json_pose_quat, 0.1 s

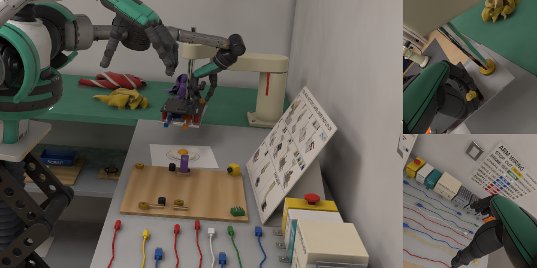R 394 -472 456, 0 0 -100, 100 0 0, 96, tips 15 -12 123, 21 106 124, 4 106 125, -13 107 122, -28 104 102. L 468 562 134, 0 0 -100, 97 -22 0, 15, tips 16 -33 123, 23 -60 124, 6 -64 125, -10 -40 64, -22 -39 58. Base. Camera 566 -1638 713, -4 95 -31, 99 7 8
{"right": {"position": [0.394, -0.472, 0.456], "rotation": [0.001, 0.707, 0.707, 0.001], "gripper": 0.096, "thumb": [0.015, -0.012, 0.123], "index": [0.021, 0.106, 0.124], "middle": [0.004, 0.106, 0.125], "ring": [-0.013, 0.107, 0.122], "little": [-0.028, 0.104, 0.102]}, "left": {"position": [0.468, 0.562, 0.134], "rotation": [0.002, 0.782, 0.623, 0.001], "gripper": 0.015, "thumb": [0.016, -0.033, 0.123], "index": [0.023, -0.060, 0.124], "middle": [0.006, -0.064, 0.125], "ring": [-0.010, -0.040, 0.064], "little": [-0.022, -0.039, 0.058]}, "base": [0.000, 0.000, 0.000]}

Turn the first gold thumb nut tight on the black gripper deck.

{"right": {"position": [0.393, -0.472, 0.456]}, "left": {"position": [0.466, 0.562, 0.135], "rotation": [0.002, 0.806, 0.592, 0.001], "gripper": 0.000, "thumb": [0.017, -0.058, 0.113], "index": [0.022, -0.050, 0.121], "middle": [0.006, -0.050, 0.119], "ring": [-0.010, -0.040, 0.061], "little": [-0.020, -0.039, 0.056]}}
